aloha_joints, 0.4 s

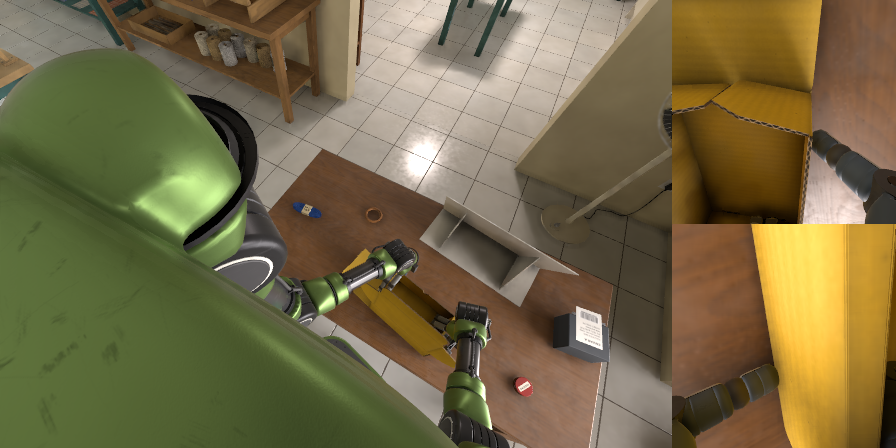R joints -16 7 58 -20 -75 -67, 428 -108 782, -6 33 -94, 2 94 33, 7, tips 0 -11 128, 12 13 130, -12 13 130. L joints -15 -2 79 -1 -43 -166, 459 104 844, -13 -11 -99, 99 -6 -12, 102, tips 0 28 146, 12 -88 136, -12 -93 134. Torso joints 822. Base. Camera 80 46 1810, 35 34 -88, 70 -72 0
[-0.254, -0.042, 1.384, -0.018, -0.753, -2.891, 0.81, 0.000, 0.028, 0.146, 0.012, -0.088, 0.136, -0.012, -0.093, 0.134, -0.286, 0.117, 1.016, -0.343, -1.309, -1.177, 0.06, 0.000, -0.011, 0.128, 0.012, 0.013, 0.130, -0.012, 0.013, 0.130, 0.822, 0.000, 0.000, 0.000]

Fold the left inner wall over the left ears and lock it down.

[-0.260, -0.072, 1.380, -0.040, -0.659, -2.868, 0.78, 0.000, 0.025, 0.145, 0.012, -0.087, 0.136, -0.012, -0.093, 0.134, -0.246, 0.113, 1.020, -0.291, -1.286, -1.250, 0.00, 0.000, -0.009, 0.126, 0.012, 0.010, 0.129, -0.012, 0.012, 0.129, 0.822, 0.000, 0.000, 0.000]
